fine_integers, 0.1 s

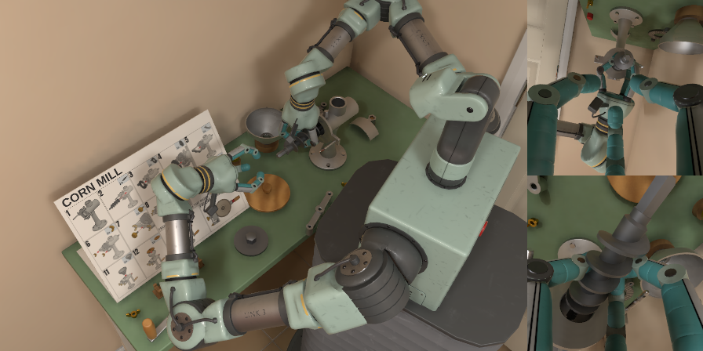R 424 -196 154, 8 -10 -99, 96 -25 10, 11, tips 0 -26 144, 7 5 141, -5 5 142. L 437 -8 218, -24 -86 -44, 79 9 -61, 36, tips 0 26 146, 22 -13 146, -22 -13 146. Base. Camera -36 660 1227, 34 -51 -79, -83 -55 0
42407,-19584,15356,23841,18396,36,1137,0,-2559,14406,730,451,14057,-503,471,14208,43734,-771,21752,12764,20865,-14641,3570,0,2611,14642,2242,-1260,14623,-2246,-1253,14623,0,0,0

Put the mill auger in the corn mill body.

42346,-19867,15487,23842,18401,-16,1391,0,-453,13391,-1762,-850,11963,1977,-765,12011,43805,-2851,19921,9618,22038,-17475,3602,0,2637,14615,2274,-1268,14633,-2277,-1263,14633,-4,-23,-5
